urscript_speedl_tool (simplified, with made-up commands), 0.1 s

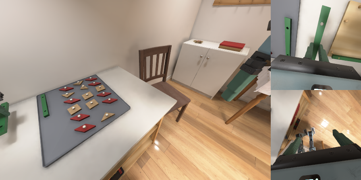R 279 148 151, 0 100 0, 100 0 -1, 110. L -588 344 225, 0 100 1, -71 1 -70, 19. Base. Head 0 41. Camera 424, 0 66 75, 100 0 0

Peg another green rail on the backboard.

right: speedl(in_tool([0.000, 0.000, 0.000, 0.00, 0.00, 0.00]), a=5)
right: rq_move(0)
left: speedl(in_tool([0.048, 0.202, 0.018, -0.08, 0.01, -0.08]), a=5)
left: rq_move(255)
set_base([0.000, 0.000, 0.00])
set_head([0.00, 0.00])
